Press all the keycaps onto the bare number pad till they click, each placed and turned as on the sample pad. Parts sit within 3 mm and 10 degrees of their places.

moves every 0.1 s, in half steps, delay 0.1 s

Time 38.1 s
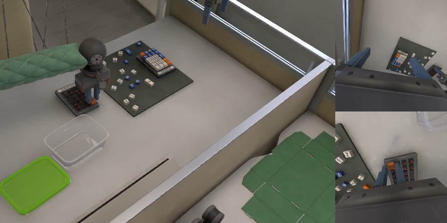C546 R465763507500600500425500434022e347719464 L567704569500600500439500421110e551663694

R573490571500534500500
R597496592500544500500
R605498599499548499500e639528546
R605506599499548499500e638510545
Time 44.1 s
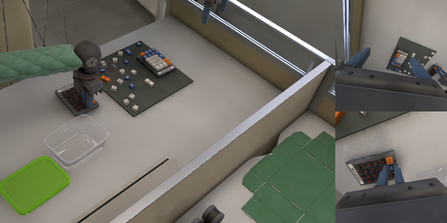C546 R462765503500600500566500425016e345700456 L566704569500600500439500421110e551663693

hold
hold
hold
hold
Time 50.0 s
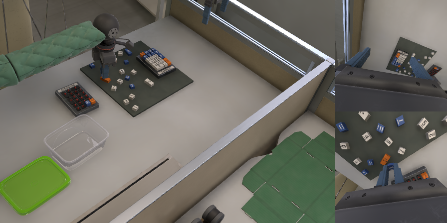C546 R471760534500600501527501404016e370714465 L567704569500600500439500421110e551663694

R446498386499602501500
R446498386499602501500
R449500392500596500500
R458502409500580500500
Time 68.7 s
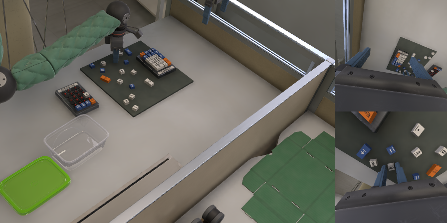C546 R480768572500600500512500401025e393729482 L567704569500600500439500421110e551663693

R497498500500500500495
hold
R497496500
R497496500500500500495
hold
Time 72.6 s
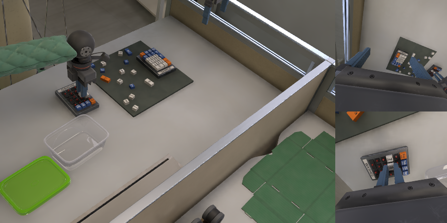C546 R456761511500600500566501425016e342701456 L567704569500600500439500421110e551663693

R499518501
R499518501
R499518501499500499500
R499518501
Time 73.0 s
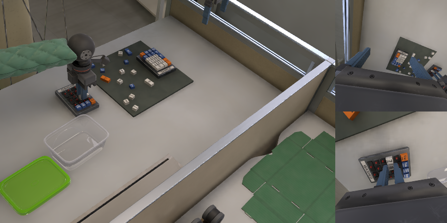C546 R456764511500600500566500425016e342703457 L567704569500600500439500421110e551663693

R499510501
R499500501
R499496501
hold
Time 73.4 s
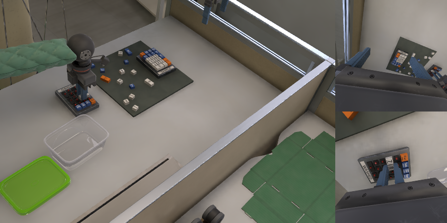C546 R456764511500600500566500425016e342703457 L567704568500600500439500421110e551663693

hold
hold
R499496501500500500510
R499496501500500500506
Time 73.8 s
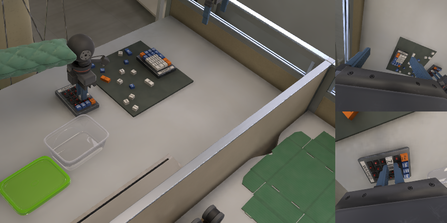C546 R456764511500600500566500425016e342703457 L567704569500600500439500421110e551663694

hold
hold
R499496501
R500486503500498500500
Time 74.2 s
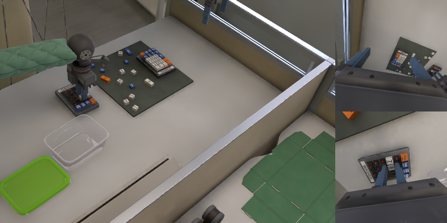C546 R456764511500600500566500425022e342703457 L567704569500600500439500421110e551663694

R502476510500494500503
R512480545500468500500
R524490585500440500500e576508507
R534496608500424500500e599512513
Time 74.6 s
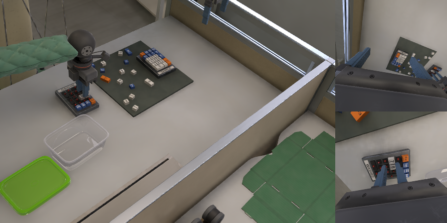C546 R458761517500600500578500437025e350703457 L567704569500600500439500421110e551663694

R537498614500420500500
R536506618500418500500
R533512613500422500500
R525514594500434500500
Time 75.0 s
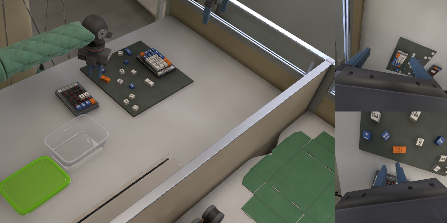C546 R465762542500600500600500491025e372706462 L567704569500600500439500421110e551663693

R518512570500450500500
R508506535501474499500
hold
hold
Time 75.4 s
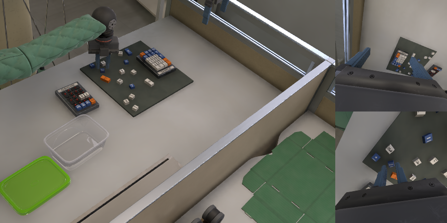C546 R469765554500600500598500522025e380707465 L567704569500600500439500421110e551663693

hold
hold
hold
R499498499
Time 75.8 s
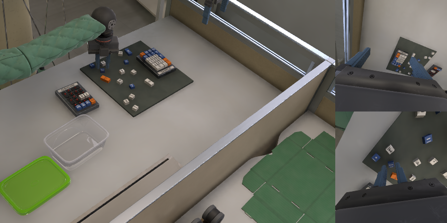C546 R469765554500600500598500521025e380707465 L567704569500600500439500421110e551663694

hold
hold
hold
R497514500
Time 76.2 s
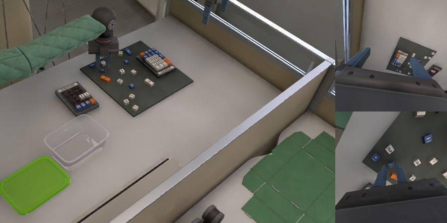C546 R469765554500600500598500521025e380707465 L567704569500600500439500421110e551663694

R497526500500500500495
R497520500
hold
R497496500500500500495
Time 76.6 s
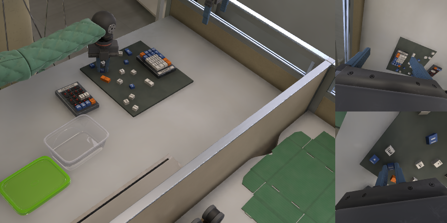C546 R469769553500600500598500521020e380709465 L567704569500600500439500421110e551663694

R497496500
R497498500500500500495
hold
hold
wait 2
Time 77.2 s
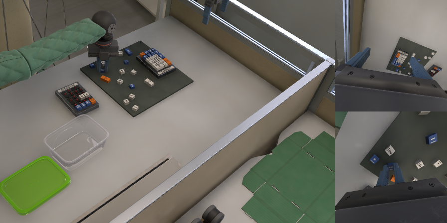C546 R469769554500600500598500521016e380709465 L567704569500600500439500421110e551663694

R499484499500502500500
R497468494500508500500
R495456479500536500500
R491456463500566500500
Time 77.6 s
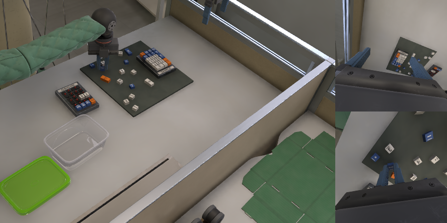C546 R469764552500600500599500516016e380708465 L567704569500600500439500421110e551663694

R488470452500584500500
R488490446500590500500
R489498445500594500500
R489500445500596500500
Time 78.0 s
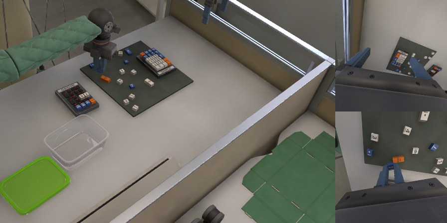C546 R467760542500600501589500455016e371709463 L567704569500600500439500421110e551663694

R489498445497598500500
R489498445497596500500e463510498
R491498446500594500500
R489498445500596500500
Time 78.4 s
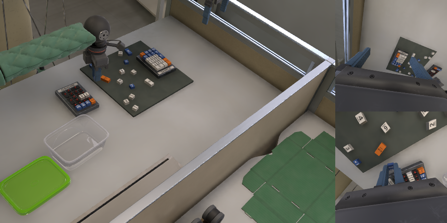C546 R465760530500600500537500407016e361712462 L567704569500600500439500421110e551663694

R489498448499594499500
R491498446499596499500
R489498448500594500500
R489498448500592500500
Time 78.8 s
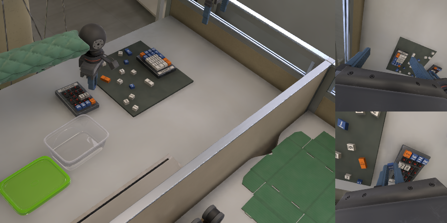C546 R464760519500600500466500406016e352714462 L567704569500600500439500421110e551663694

R491502458500572500500
R494504469499554501500
R497504486499530501500
hold
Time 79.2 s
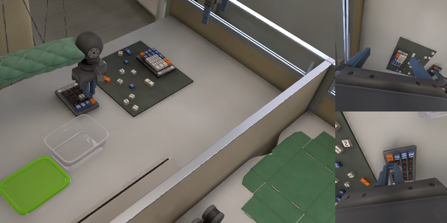C546 R462761510499600500425500434016e346717463 L567704569500600500439500421110e551663694

R499496501
hold
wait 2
R499506501
R499514501
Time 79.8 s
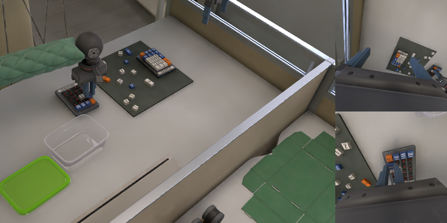C546 R462761510500600500425500434016e346717463 L567704569500600500439500421110e551663694

R499516501
R497516500
R497518500
R497516500
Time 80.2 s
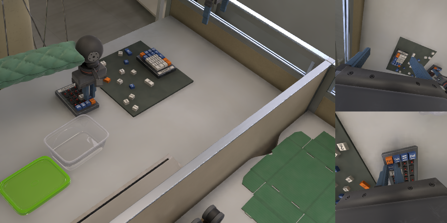C546 R462764510500600500425500434016e345718464 L567704569500600500439500421110e551663694

R497508500
R497498500
R499496501
hold
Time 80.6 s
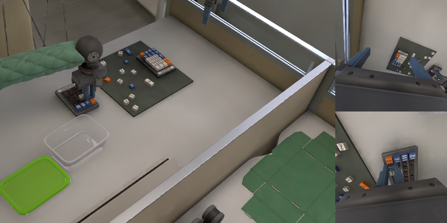C546 R462765510499600500425500434016e345719464 L567704568500600500439500421110e551663693

hold
hold
R497496500499500499510
R497496500500500500506
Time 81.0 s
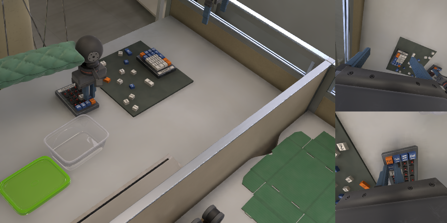C546 R462764510500600500425500434016e345719464 L567704569500600500439500421110e551663694

hold
hold
R499496501
R501486501
R509476503500502500500
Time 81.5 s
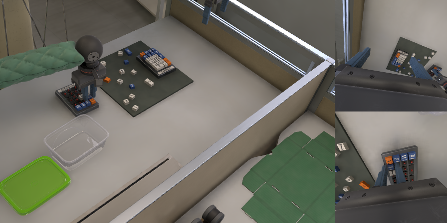C546 R462764510500600500425500434022e345718464 L567704569500600500439500421110e551663694

R547480506500506500500
R591492510500510500500
R616504513499512499500
R620512514499512499500
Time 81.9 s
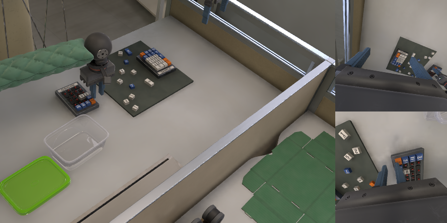C546 R472761511499600500423500437022e356720465 L567704569500600500439500421110e551663694

R598514511500510500500
R572512509499508499500
R534506505
hold
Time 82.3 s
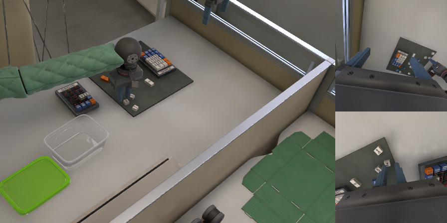C546 R495765514499600500418499443022e377724472 L567704569500600500439500421110e551663694

hold
R499498499
R499500499
R499512499
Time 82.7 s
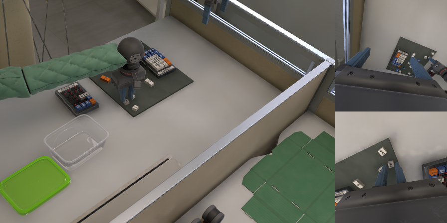C546 R495765514500600500418500443022e377724472 L567704569500600500439500421110e551663694

R496522499500498500495
R497516500
R497504500
R497498500501500499495
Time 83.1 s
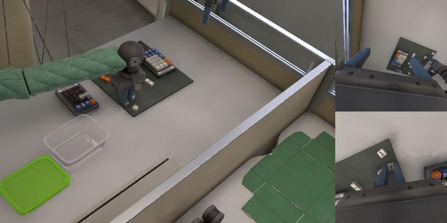C546 R495768514500600500418499442017e377725472 L567704569500600500439500421110e551663694

hold
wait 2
R497498500500500500495
hold
hold
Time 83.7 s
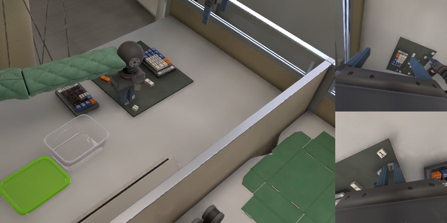C546 R495768514500600500418500442015e376725472 L567704569500600500439500421110e551663694

R497484500500498500500
R494468500500490500500
R479456502500462500500
R462456505500430500500
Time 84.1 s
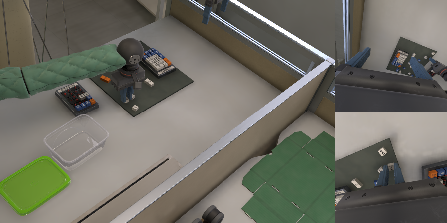C546 R493763514500600500426500432015e375721470 L567704569500600500439500421110e551663694

R452470504500408500500
R448488502501400501500
R446496504501396501500
R448498505500396500500
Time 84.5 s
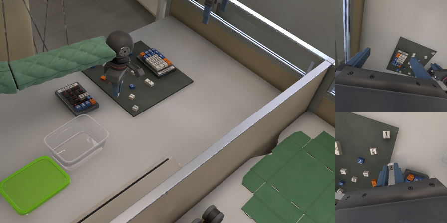C546 R484760515500600500480500402015e370715465 L567704569500600500439500421110e551663694

R448498505500398500500
R448498505501398501500
R448496505501394501500
R448498505501396501500
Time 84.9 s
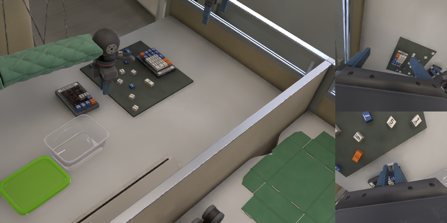C546 R474760516500600500554500416015e362708460 L567704569500600500439500421110e551663694

R446498504500398500500
R448496505500396500500
R448498505501396501500
R448498505501398501500e470468488
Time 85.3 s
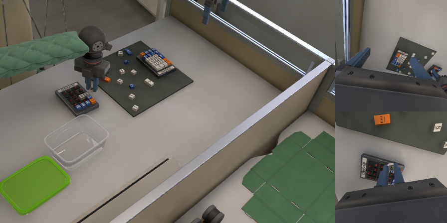C546 R463760517500600499597500478015e353701457 L567704569500600500439500421110e551663694

R448496505500396500500
R451498505500402500500
R458502503501418501500
R472504503501442501500
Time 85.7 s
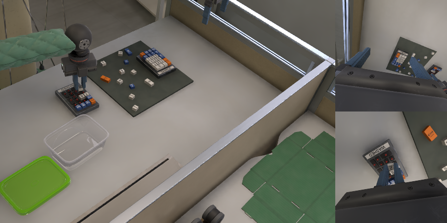C546 R451760517500600500584500555015e343693454 L567704569500600500439500421110e551663694

R483502503500468500500
R493500502500488500500
R499498501
hold
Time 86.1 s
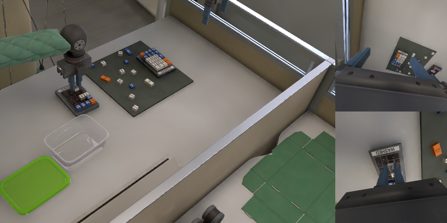C546 R449761518500600500575500566015e341692454 L567704568500600500439500421110e551663693

hold
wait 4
R500506503
R499514504500502500500
R497518503
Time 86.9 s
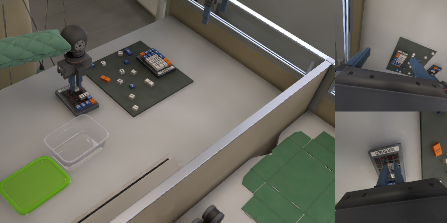C546 R449762518500600500575500566015e341693454 L567704569500600500439500421110e551663694

R499518501
R500518500
R500518500
R500510500
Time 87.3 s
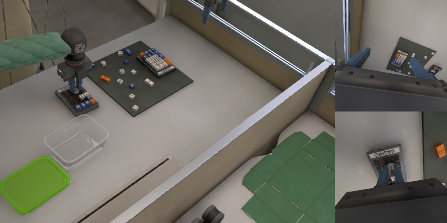C546 R449765518500600500576500565016e341694454 L566703569500600500439500421110e551663693

R499500501
R499496501
hold
hold
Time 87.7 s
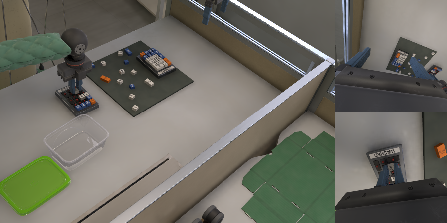C546 R449765518500600501576500565016e341694454 L567704568500600500439500421110e551663693

hold
R500494500499500499510
R500494500500500500506
hold
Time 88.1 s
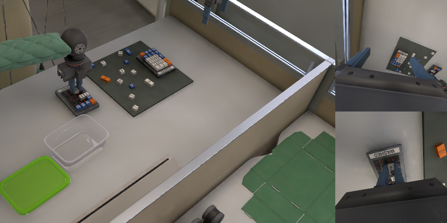C546 R449764518500600500576500565026e341694454 L567704569500600500439500421110e551663694

hold
R499498501
hold
R499496501
R499486501
R502476510499502499503
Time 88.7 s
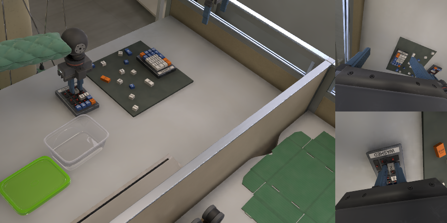C546 R449764518500600500576500565022e341694454 L567704569500600500439500421110e551663694

R522480544499512499500
R542490580500524500500e592532514
R554498602501530501500e616542524
R558498610500534500500e622546532
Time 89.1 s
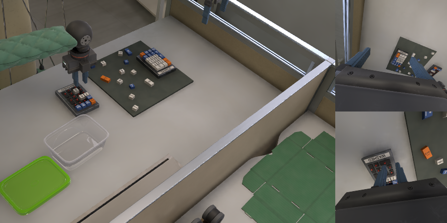C546 R455761529500600500583500556025e357699456 L567704569500600500439500421110e551663693

R560498617500536500500
R558496615500534500500
R557498611500532500500
R557500611499534499500
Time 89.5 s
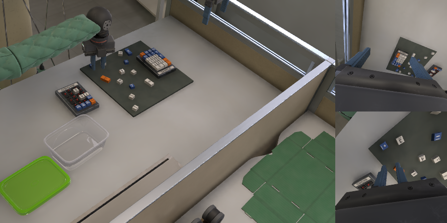C546 R469761554500600500594500533025e383709466 L567704569500600500439500421110e551663693

R555506612499534499500
R552512604501532499500
R544514587501526499500
R531512563501520499500
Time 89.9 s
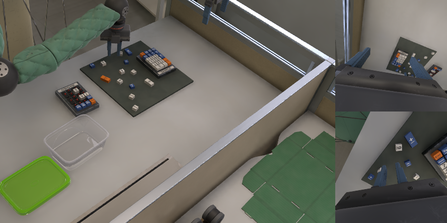C546 R481763577500600500600500509025e404718481 L567704569500600500439500421110e551663693

R515506534
hold
R499498499
R499498499500500500500
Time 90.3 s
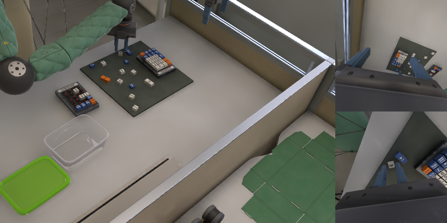C546 R484765583500600500600500502025e407720484 L567704569500600500439500421110e551663693

R500500500
R499512499
R497522500
R496518499
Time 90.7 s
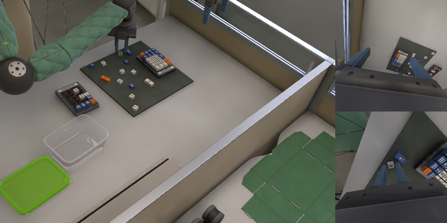C546 R484766583500600500600500502025e407721485 L567704569500600500439500421110e551663693

hold
hold
R499496501500500500495
hold
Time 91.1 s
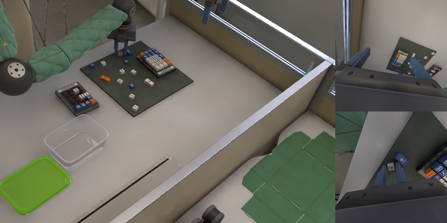C546 R484769583500600500600500502025e406722485 L567704569500600500439500421110e551663693

R497496500
R497496500499500499495
hold
R497498500500500500495
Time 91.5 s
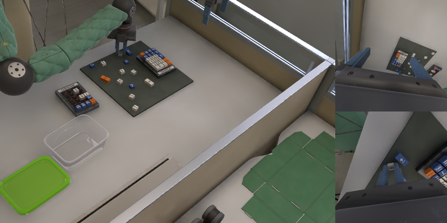C546 R484768583500600500600500502016e407722485 L567704569500600500439500421110e551663693

hold
hold
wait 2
R496484499
R493468490500502500500
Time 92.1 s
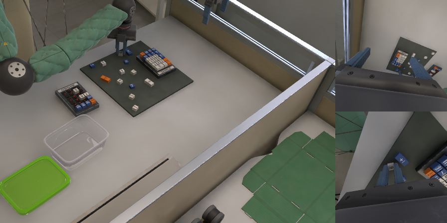C546 R484768583500600500600500502015e407722485 L567704569500600500439500421110e551663693

R478456451500516500500
R459456407500532500500
R446470381501540499500
R441486371500542500500
